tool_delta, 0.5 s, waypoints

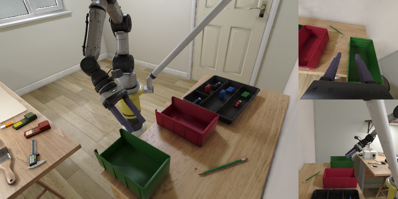R -71 391 424, 58 65 -49, -62 -4 -79, 46. Camera 514, -4 57 82, 100 7 0

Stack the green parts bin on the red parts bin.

R490510520499499500500
